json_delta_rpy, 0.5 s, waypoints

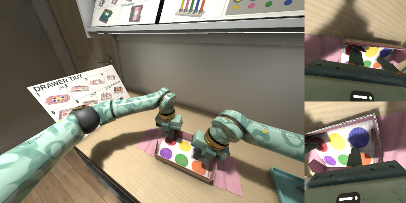R 485 -117 814, 6 21 -98, -23 -95 -22, 0. L 556 -7 822, -5 -22 -97, -24 -94 23, 0. Base. Camera 223 18 1238, 82 17 -55, 21 -98 0

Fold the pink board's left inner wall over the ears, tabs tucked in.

{"right": {"position": {"x": 0.4, "y": -0.1, "z": -7.4}, "rotation": {"roll": -0.9, "pitch": 0.4, "yaw": -0.2}}, "left": {"position": {"x": 0.9, "y": 76.8, "z": 47.1}, "rotation": {"roll": 5.4, "pitch": -0.6, "yaw": 5.9}}, "base": {"forward": 0.0, "left": -0.1, "turn_left": 0.0}}
